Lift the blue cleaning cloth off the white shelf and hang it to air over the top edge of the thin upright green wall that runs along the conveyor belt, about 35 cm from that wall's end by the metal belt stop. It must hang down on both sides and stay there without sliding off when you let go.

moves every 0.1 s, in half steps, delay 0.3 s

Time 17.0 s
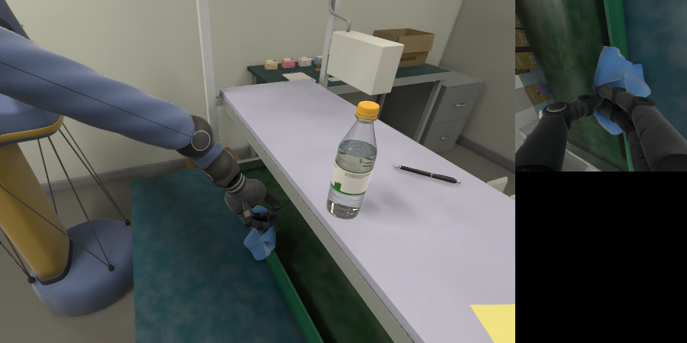C535 R510646399551584519415552496000t500490676i515506678m485506678e381511350

hold
R497494502501500497500
hold
hold
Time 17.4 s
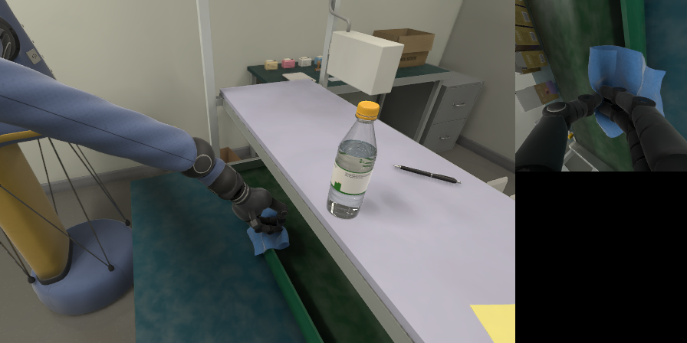C535 R516651401558578522420560498000t500490676i515506678m485506678e382520348

hold
hold
hold
hold
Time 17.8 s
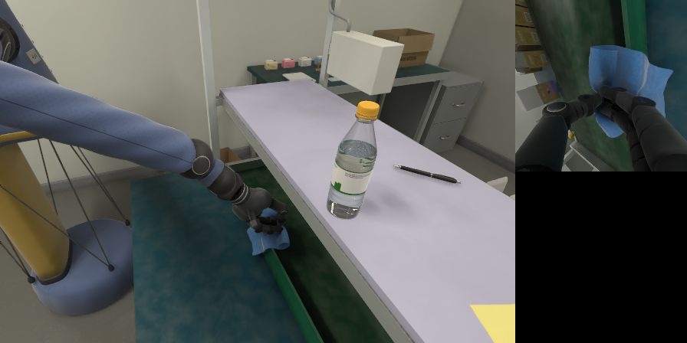C535 R516651401559578522421561498000t500490676i515506678m485506678e382520348

hold
hold
hold
hold
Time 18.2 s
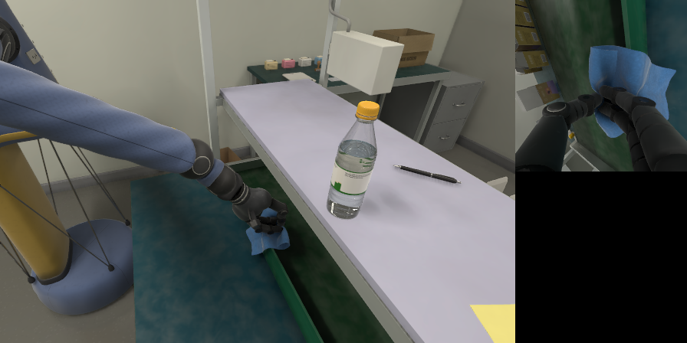C535 R516651401559578522421561498000t500490676i515506678m485506678e382520348

hold
hold
hold
hold
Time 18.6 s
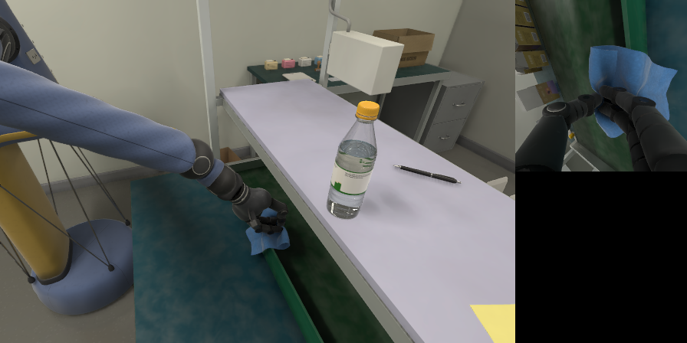C535 R516651401559578522421561498000t500490676i515506678m485506678e382520348

hold
hold
hold
R498494501t500519490
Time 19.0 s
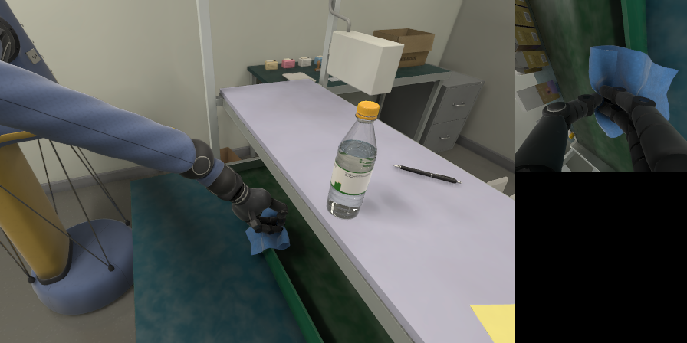C535 R516651401559578522421561498000t500490676i515506678m485506678e382520348

R498492501t500509495i500495496m500496497
R501490502t500487499i500516499m500517500
R503488501t500473500i500530500m500528500
R504484500t500469501i500529501m500528501
R502484499t500476501i500529501m500524501
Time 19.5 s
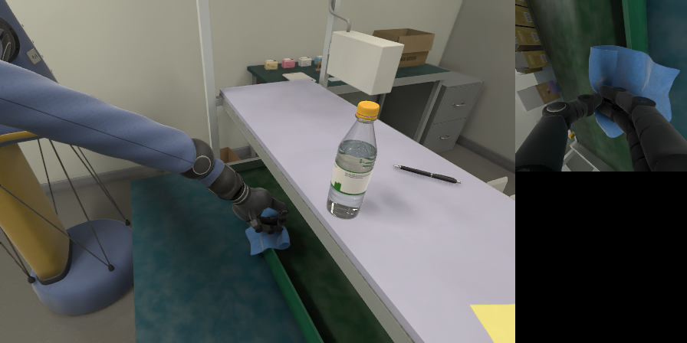C535 R517651401559578522421561498000t500490676i515506678m485506678e382520348

R492486498i500528500m500515500
R485484498502500499500i500526500m500511500e489500493
R474476495501500497500i500525500m500508500e484482493
R465470493501500497500i500523500e487458501
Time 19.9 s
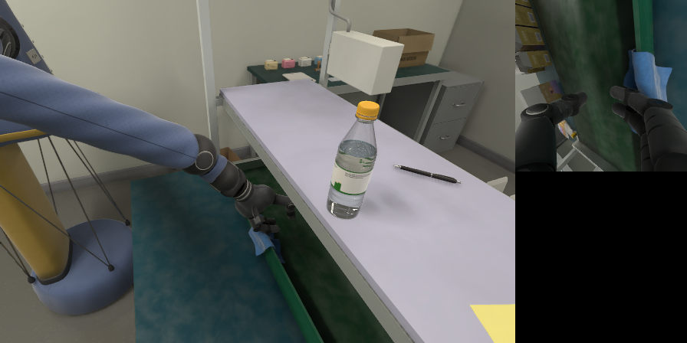C535 R519648402559578522421561498045t500462677i515527677m485533678e382519349

R465462493502500496500m500501500e493436511
R456456489m500497500e496412524
R446446484501500497500i500496501e486404523
R435444479i500488501e470418512
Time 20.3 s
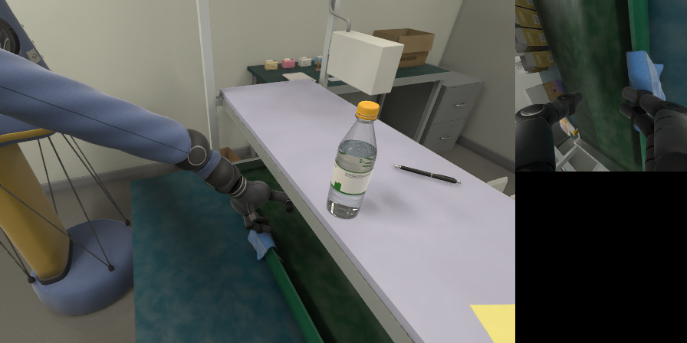C535 R515644400560577522422562498066t500457677i515548677m485544678e379513348

R432448476i500486501e460434503
R432454476e460442503
R434456477i500494500
R438458479
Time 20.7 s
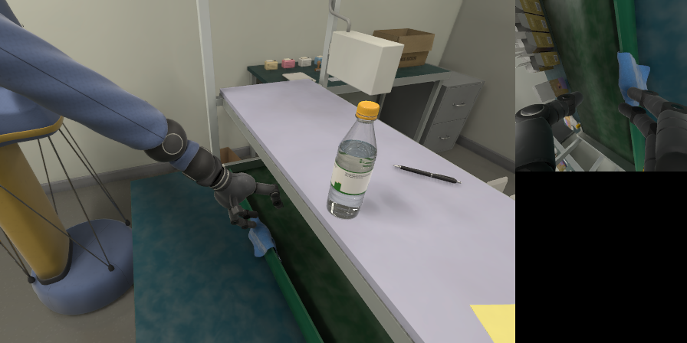C535 R505634397562575522423564499067t500457677i515552678m485542678e375492352

R445464482
R458472486
R473482491
R488490496
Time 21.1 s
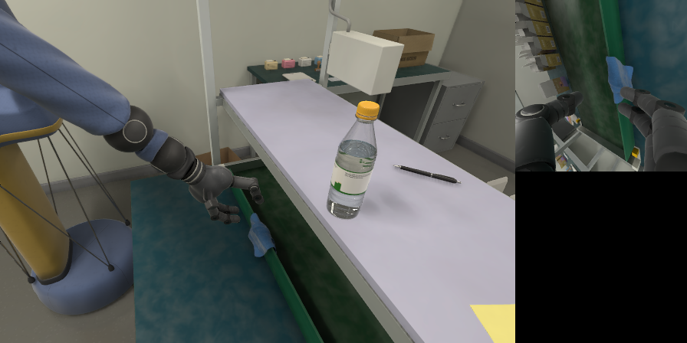C535 R491625392562575523423564499062t500457677i515542678m485542678e366478354

hold
hold
R497496502
hold
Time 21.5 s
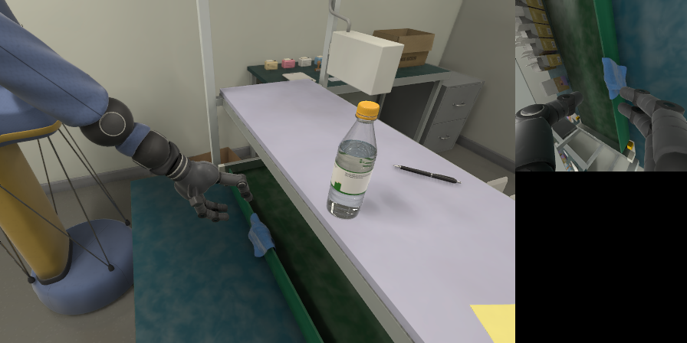C535 R485622390562575523423563499062t500457677i515541678m485542678e361473355

hold
hold
hold
hold
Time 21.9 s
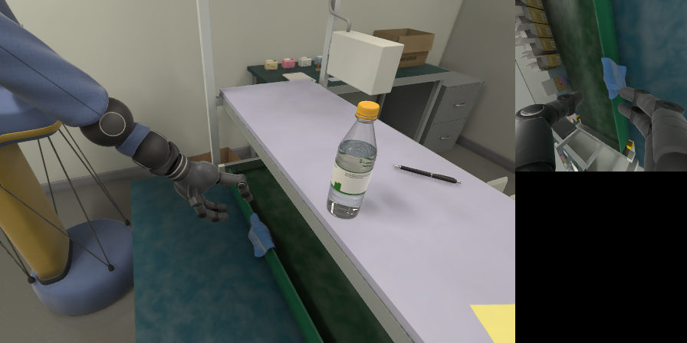C535 R485622390561576523423563499062t500457677i515541678m485542678e361472355

hold
hold
hold
hold
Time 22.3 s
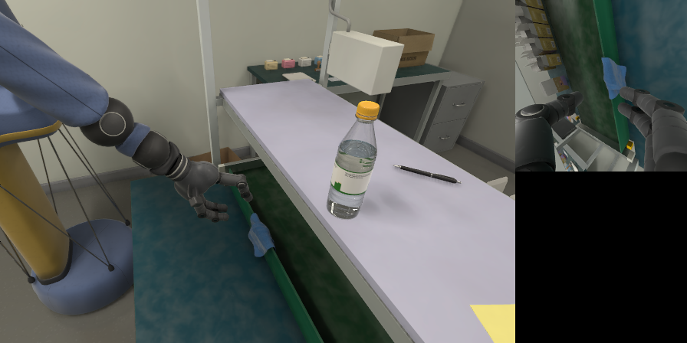C535 R485622390561576523423563499062t500457677i515541678m485542678e361472355

hold
hold
hold
hold
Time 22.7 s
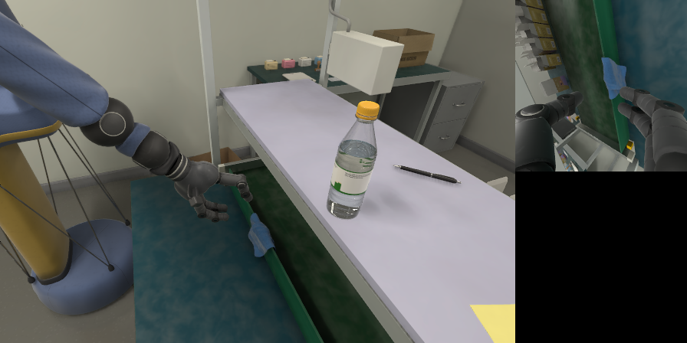C535 R485622390561576523423563499062t500457677i515541678m485542678e361472355

done
